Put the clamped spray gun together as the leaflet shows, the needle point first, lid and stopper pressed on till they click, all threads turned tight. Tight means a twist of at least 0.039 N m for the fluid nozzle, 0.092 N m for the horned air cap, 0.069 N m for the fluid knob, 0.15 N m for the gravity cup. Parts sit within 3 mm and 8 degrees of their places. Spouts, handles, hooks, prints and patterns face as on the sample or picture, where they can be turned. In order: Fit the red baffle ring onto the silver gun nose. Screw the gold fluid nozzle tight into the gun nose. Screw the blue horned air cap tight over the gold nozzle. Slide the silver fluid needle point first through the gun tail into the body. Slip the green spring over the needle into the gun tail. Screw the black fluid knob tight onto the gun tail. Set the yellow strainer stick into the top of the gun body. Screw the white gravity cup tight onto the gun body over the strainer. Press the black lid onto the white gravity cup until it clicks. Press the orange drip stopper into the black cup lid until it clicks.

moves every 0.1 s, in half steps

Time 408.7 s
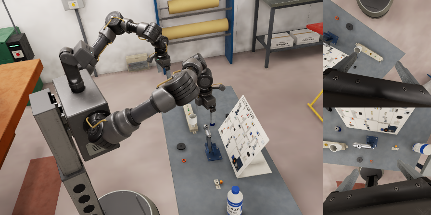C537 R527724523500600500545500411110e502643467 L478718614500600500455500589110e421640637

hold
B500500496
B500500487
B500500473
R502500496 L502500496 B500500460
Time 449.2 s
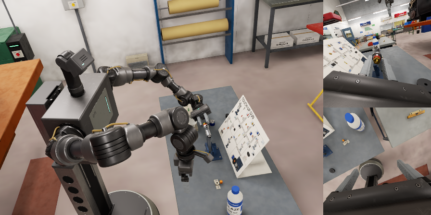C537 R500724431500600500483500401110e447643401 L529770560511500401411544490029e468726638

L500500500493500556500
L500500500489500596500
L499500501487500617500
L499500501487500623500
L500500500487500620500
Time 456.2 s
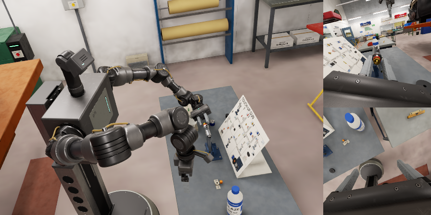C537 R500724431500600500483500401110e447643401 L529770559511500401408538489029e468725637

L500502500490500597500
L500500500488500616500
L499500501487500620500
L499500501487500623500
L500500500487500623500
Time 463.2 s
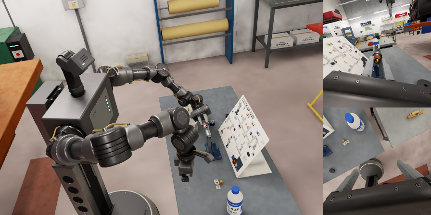C537 R500724431500600500483500401110e447643401 L529770559512500401410543489028e468726637

L497496500500502497500
hold
hold
L500502500496500525500
L499500499492500568500
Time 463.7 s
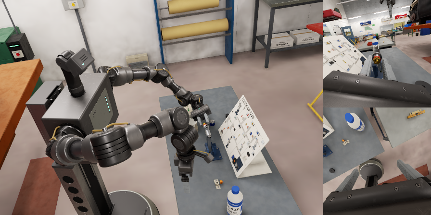C537 R500724431500600500483500401110e447643401 L529770559511500401406533489029e468726637

L499500499488500604500
L500498500487500620500
L499500501487500623500
L501498501487500623500
L500500500487500620500
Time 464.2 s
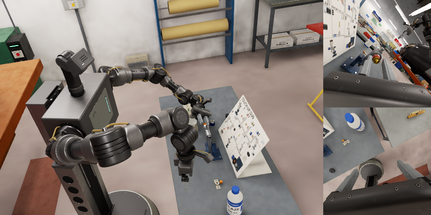C537 R500724431500600500483500401110e447643401 L529770559511500401423437492029e464728640

L500500500487500620500
L500500500490500597500
L500498500494500552500
hold
hold
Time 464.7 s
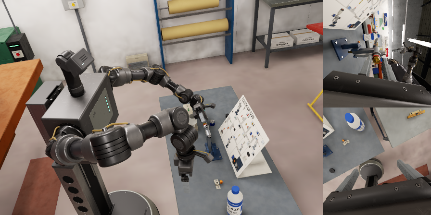C537 R500724431500600500483500401110e447643401 L529770559511500401467406497029e462730641

L500500500501500499483
hold
hold
hold
hold
hold
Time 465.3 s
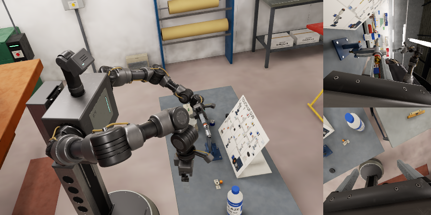C537 R500724431500600500483500401110e447643401 L529770559511501401467406496017e462729641

L500496500501500475494
L500496500506500431500
L500496500510500394500
L500494500512500379500
L500494500512500379500
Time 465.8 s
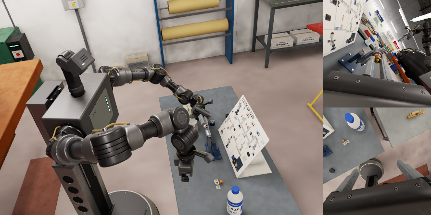C537 R500724431500600500483500401110e447643401 L529771559511500401419442491017e464728640

L499494499512500379500e519488488
L497494500512500379500
L497494500512500379500
L497494500510502403500
L497494500504502446500
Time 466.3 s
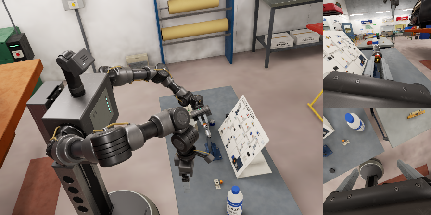C537 R500724431500600500483500401110e447643401 L529771559512501401408537489017e468726637

hold
hold
hold
L497498500500500500500
hold
hold
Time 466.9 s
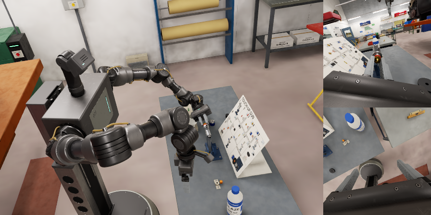C537 R500724431500600500483500401110e447643401 L529771559512501401411545490017e469725637

hold
L499498499500500500500
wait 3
L497498500500500500512
hold
hold
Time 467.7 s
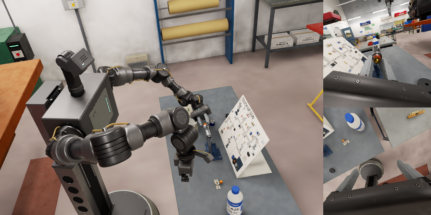C537 R500724431500600500483500401110e447643401 L529770559511501401411545490029e469725637

L500502500
L501500501497500511500
L500498500491500552500
L497496500487500594500
L497496500487500617500
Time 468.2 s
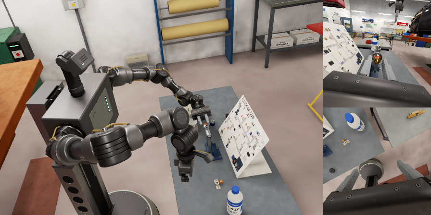C537 R500724431500600500483500401110e447643401 L529770559511500401401504489029e467727638

L497498500487500623500
L499500501487500623500
L500500500487500623500
L500498500487500620500
L500498500488500610500
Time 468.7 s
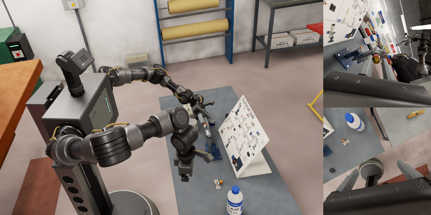C537 R500724431500600500483500401110e447643401 L529770559511500401447415494029e463729641

L499500501492500571500
hold
hold
L500500500500500500483
hold
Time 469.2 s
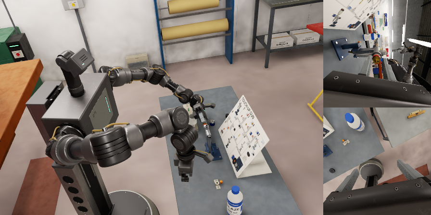C537 R500724431500600500483500401110e447643401 L529770559512500401467406496022e462730641

hold
hold
L499496499502500487500
L499496499506500448492
L499496499510500405500
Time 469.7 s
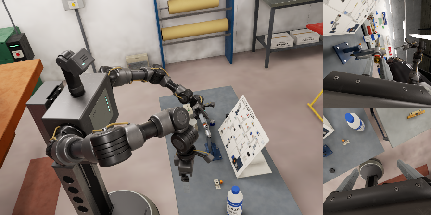C537 R500724431500600500483500401110e447643401 L529770559512500401447415494019e462729641

L499496499512500384500
L499494499512502379500
L499494499513502377500
L499494499513500377500
L499494499512500379500
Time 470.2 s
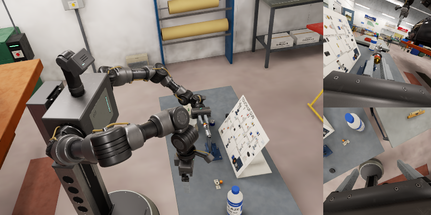C537 R500724431500600500483500401110e447643401 L529770559512501401401503488017e466726639

L499498499512500390510e519494482
L497498500508502429500
hold
L499498499499500496500
L497502500497500511500
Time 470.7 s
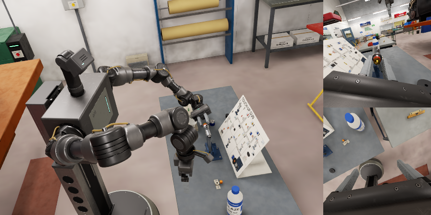C537 R500724431500600500483500401110e447643401 L529769559511500401411544490028e468725637

L499502499494500552500
L500502500490500595500
L500500500488500616500
L499500501487500620500
L499498501485500621500
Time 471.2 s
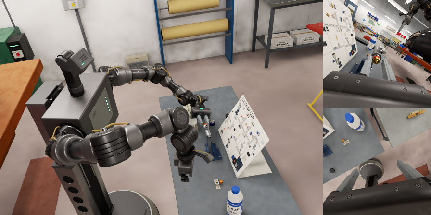C537 R500724431500600500483500401110e447643401 L529770559511500401408463490028e465727639

L500500500487500623500
L500500500487500623500
L500498500488500610500
L499500501492500571500
hold
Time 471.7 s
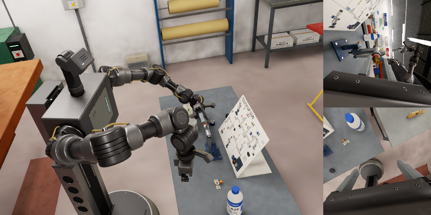C537 R500724431500600500483500401110e447643401 L529770559511500401466406496028e462730641

hold
L501498499501500499483
hold
hold
hold
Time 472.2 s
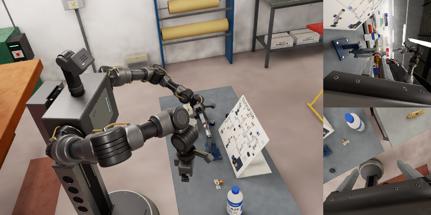C537 R500724431500600500483500401110e447643401 L529770559511501401467406496019e462729641

hold
hold
L497496500500500489492
L497496500504500449500
L497496500508502407500
L497496500510502383500
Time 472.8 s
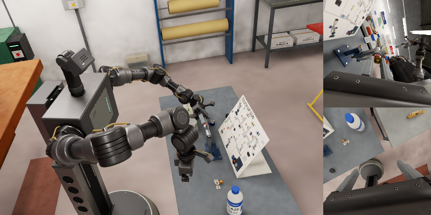C537 R500724431500600500483500401110e447643401 L529770559512501401439421492019e463729641

L497496500512500379500
L497496500512500379500
L497496500512500379500
L497496500513502377500
L497496500513502389500
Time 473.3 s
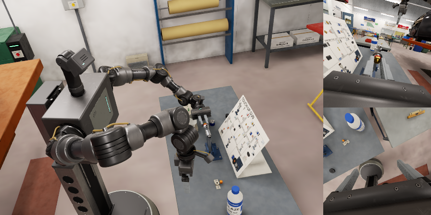C537 R500724431500600500483500401110e447643401 L529770559512500401402513488019e466726639

L497494500506502428500e516492488
L497496500502500470500
hold
hold
L497498500500500500500
hold
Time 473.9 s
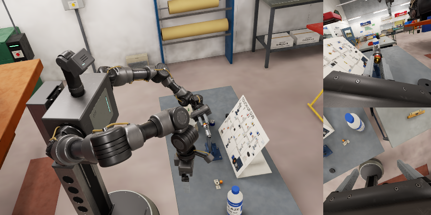C537 R500724431500600500483500401110e447643401 L529770559512501401411544490019e469725637

hold
hold
hold
L497498500500500500510
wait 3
L500500500495500524500
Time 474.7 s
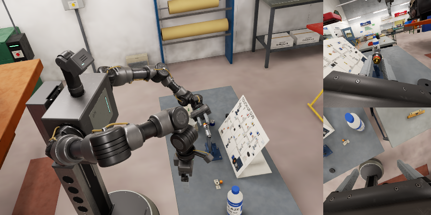C537 R500724431500600500483500401110e447643401 L529770559512501401411545490029e469725637

R500500500 L500500500491502566500
L500498500487502603500
L497498500485500618500
L497498500487500623500
L499500501488500621500
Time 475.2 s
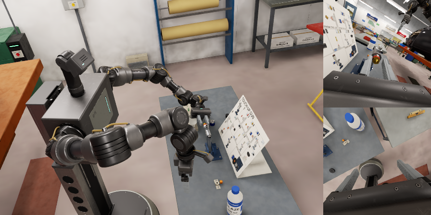C537 R500724431500600500483500401110e447643401 L529770559511500401406466490029e465727639

L500500500488500621500
L500500500488500621500
L500500500490500600500
L500500500494500558500
hold
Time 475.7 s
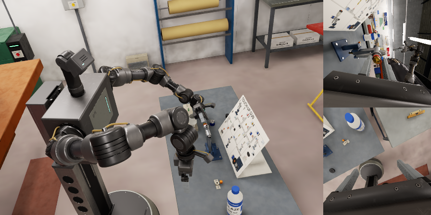C537 R500724431500600500483500401110e447643401 L529770559511500401465406496029e462729641

hold
L500500500499500499483
hold
hold
hold
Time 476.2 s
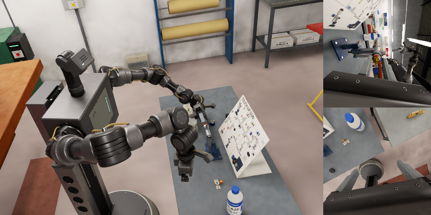C537 R500724431500600500483500401110e447643401 L529770559511499401466406497029e462730641

hold
hold
hold
hold
L499496499502500479494
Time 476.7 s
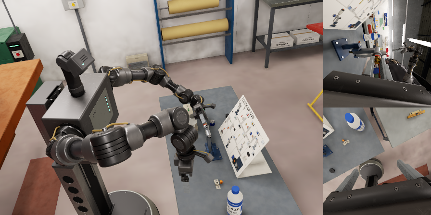C537 R500724431500600500483500401110e447643401 L529770559511500401466406496017e462730641

L499496499508500435500
L499496499511500398500
L499496499512500382500
L497498500500500508500
hold
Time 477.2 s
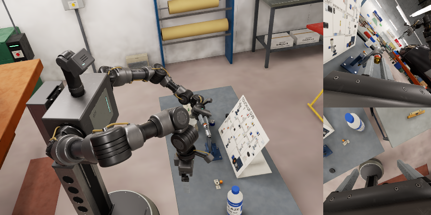C537 R500724431500600500483500401110e447643401 L529770559512500401424436491019e464728640

hold
hold
hold
L497500500499500501510
hold
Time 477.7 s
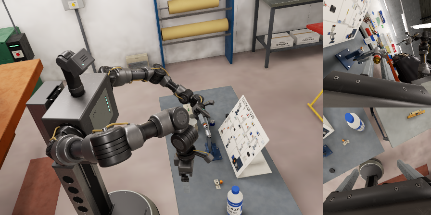C537 R500724431500600500483500401110e447643401 L529770559512500401438422492029e463728641

hold
hold
L500500500500500503500
L499500499496500537500
L499500499492500579500
L500500500491500575500
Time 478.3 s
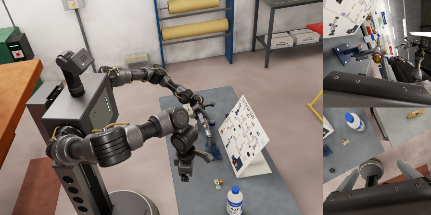C537 R500724431500600500483500401110e447643401 L529770559512501401458409495029e462729641

L500498500496500539500
L500500500
L500498500500500500483
hold
hold
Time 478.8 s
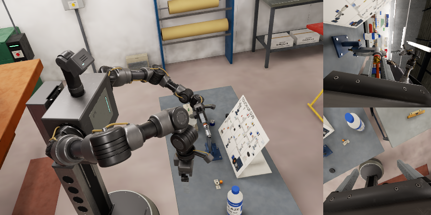C537 R500724431500600500483500401110e447643401 L529770559512501401475403497017e462730641

hold
L500498500500500497500
L500498500502500484494
L500498500504500466500
L500498500506500453500
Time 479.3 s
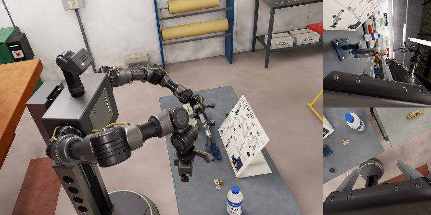C537 R500724431500600500483500401110e447643401 L529770559512501401461408495017e462730641

L500498500506500451500
L500498500504500463500
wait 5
L500500500
hold
hold
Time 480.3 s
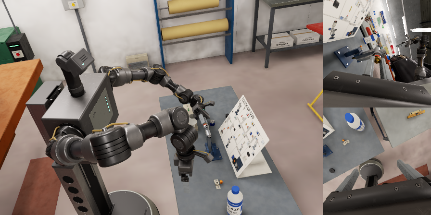C537 R500724431500600500483500401110e447643401 L529770559512501401444418493017e463729641

L500500500500500497512
hold
hold
hold
L498500507
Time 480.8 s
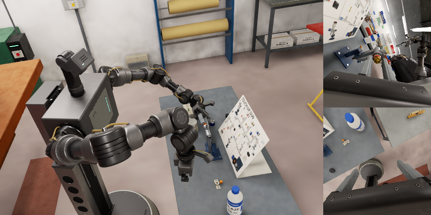C537 R500724431500600500483500401110e447643401 L529770559512500401443418493029e463729641

L497500520
L496500534501500501500
L497502538504500504500
L500504535508500509500
L503508527514500515500
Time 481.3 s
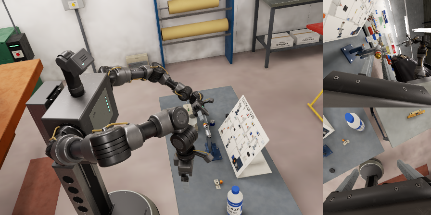C537 R500724431500600500483500401110e447643401 L529771567512505401446416490029e461727643

L506508521519500518523
L508512517525498523500
L508512517528496526500
L507512519530494526500
L505512517530494526500
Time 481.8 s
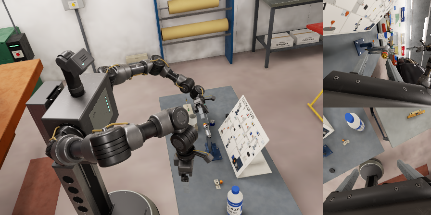C537 R500724431500600500483500401110e447643401 L530774571511528405465412470052e464716646

L507512519530492526500
L507512516530492526500
L505512514530490526500
L505512514530490526500
L504512516530488524500
